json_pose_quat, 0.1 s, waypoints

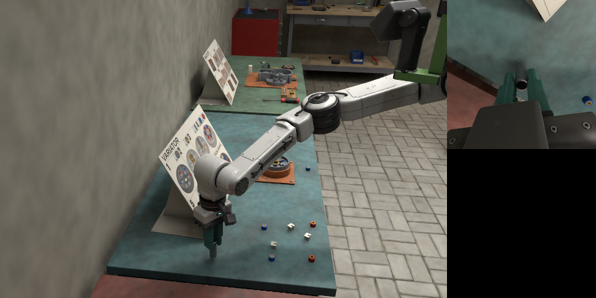R 810 475 62, 0 0 -100, -34 -94 0, 19. Base. Camera 362 1235 799, 43 -78 -46, -87 -49 1
{"arm": {"position": [0.810, 0.475, 0.062], "rotation": [0.001, 0.985, -0.172, 0.002], "gripper": 0.019}, "base": [0.000, 0.000, 0.000]}

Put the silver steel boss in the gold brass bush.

{"arm": {"position": [0.815, 0.409, 0.131], "rotation": [0.000, 0.984, -0.178, 0.002], "gripper": 0.000}, "base": [-0.001, 0.000, 0.000]}
